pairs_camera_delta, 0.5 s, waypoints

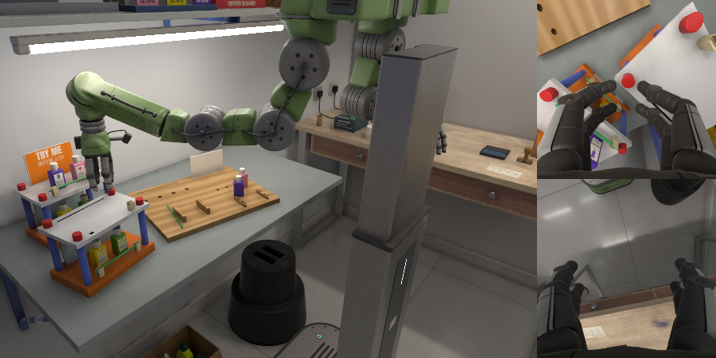R 630 -138 1577, -2 90 44, -59 -36 72, 126, tips 18 -74 147, 18 74 147, -18 74 147, -18 -74 147. L -454 9 1071, -2 90 43, 27 42 -86, 27, tips 18 22 146, 18 -22 146, -18 -22 146, -18 22 146. Base. Camera 677, 2 -90 -44

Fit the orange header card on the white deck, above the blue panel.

R: position x=+0 y=+0 z=+0 rotation rx=+0.0 ry=+0.0 rz=+0.0 middle middle_x=+0 middle_y=+0 middle_z=+0 ring ring_x=+0 ring_y=+0 ring_z=+0 | L: position x=+42 y=-46 z=+70 rotation rx=-5.8 ry=+25.5 rz=+15.6 grip=-1 thumb thumb_x=+0 thumb_y=-1 thumb_z=+0 index index_x=+0 index_y=+0 index_z=+0 middle middle_x=+0 middle_y=+0 middle_z=+0 ring ring_x=+0 ring_y=+0 ring_z=+0 | base forward=+0 left=+0 turn_left=+0.0
